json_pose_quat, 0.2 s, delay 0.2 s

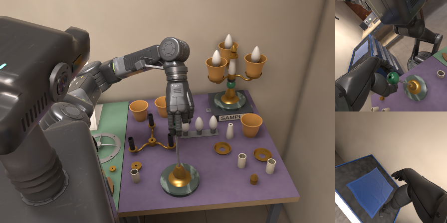R 339 -518 510, 0 0 -100, 100 0 0, 96, tips 15 -12 123, 21 106 124, 4 106 125, -13 107 122, -28 104 102. L 298 272 260, 0 0 -100, 34 94 0, 34, tips 15 -23 124, 24 -72 126, 6 -72 125, -10 -42 56, -22 -42 51. Base. Camera 91 -308 811, 24 74 -62, 93 -37 -8
{"right": {"position": [0.339, -0.518, 0.510], "rotation": [0.001, 0.707, 0.707, 0.002], "gripper": 0.096, "thumb": [0.015, -0.012, 0.123], "index": [0.021, 0.106, 0.124], "middle": [0.004, 0.106, 0.125], "ring": [-0.013, 0.107, 0.122], "little": [-0.028, 0.104, 0.102]}, "left": {"position": [0.298, 0.272, 0.260], "rotation": [0.000, -0.174, -0.985, 0.001], "gripper": 0.034, "thumb": [0.015, -0.023, 0.124], "index": [0.024, -0.072, 0.126], "middle": [0.006, -0.072, 0.125], "ring": [-0.010, -0.042, 0.056], "little": [-0.022, -0.042, 0.051]}, "base": [0.000, 0.000, 0.000]}

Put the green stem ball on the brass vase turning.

{"right": {"rotation": [0.000, 0.707, 0.707, 0.002]}, "left": {"position": [0.298, 0.272, 0.245], "rotation": [0.013, -0.174, -0.985, -0.001], "gripper": 0.019, "thumb": [0.016, -0.030, 0.123], "index": [0.023, -0.069, 0.124], "middle": [0.006, -0.068, 0.124], "ring": [-0.011, -0.042, 0.056], "little": [-0.021, -0.041, 0.051]}}
